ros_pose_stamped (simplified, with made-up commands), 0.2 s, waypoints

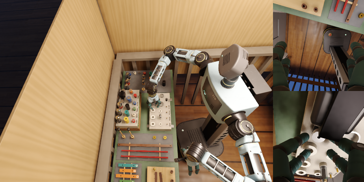R 426 -184 897, -2 21 -98, -100 -9 0, 32, tips 19 -24 131, 19 24 131, -19 24 131, -19 -24 131. L 340 300 1120, 0 0 -100, 0 -100 0, 112, tips 19 66 131, 19 -66 131, -19 -66 131, -19 66 131. Base. Camera 537 432 2176, 0 -53 -85, -97 19 -12
right_pose: {position: {x: 0.4257, y: -0.1838, z: 0.8971}, orientation: {x: -0.733, y: 0.672, z: 0.079, w: 0.074}}
right_gripper: {position: 0.0320}
right_thumb: {thumb_x: 0.0186, thumb_y: -0.0240, thumb_z: 0.1308}
right_index: {index_x: 0.0186, index_y: 0.0242, index_z: 0.1309}
right_middle: {middle_x: -0.0186, middle_y: 0.0241, middle_z: 0.1312}
right_ring: {ring_x: -0.0186, ring_y: -0.0242, ring_z: 0.1311}
left_pose: {position: {x: 0.3403, y: 0.3002, z: 1.1198}, orientation: {x: -1.000, y: 0.000, z: 0.000, w: 0.001}}
left_gripper: {position: 0.1117}
left_thumb: {thumb_x: 0.0186, thumb_y: 0.0661, thumb_z: 0.1310}
left_index: {index_x: 0.0186, index_y: -0.0661, index_z: 0.1311}
left_middle: {middle_x: -0.0186, middle_y: -0.0661, middle_z: 0.1310}
left_ring: {ring_x: -0.0186, ring_y: 0.0661, ring_z: 0.1310}
base: {forward: 0.0000, left: 0.0000, turn_left: 0.000}

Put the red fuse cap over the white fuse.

right_pose: {position: {x: 0.4253, y: -0.1839, z: 0.9011}, orientation: {x: -0.738, y: 0.666, z: 0.079, w: 0.073}}
right_gripper: {position: 0.0319}
right_thumb: {thumb_x: 0.0187, thumb_y: -0.0239, thumb_z: 0.1308}
right_index: {index_x: 0.0186, index_y: 0.0244, index_z: 0.1307}
right_middle: {middle_x: -0.0186, middle_y: 0.0234, middle_z: 0.1306}
right_ring: {ring_x: -0.0186, ring_y: -0.0244, ring_z: 0.1310}
left_pose: {position: {x: 0.3402, y: 0.3001, z: 1.1198}, orientation: {x: -1.000, y: 0.000, z: 0.001, w: 0.000}}
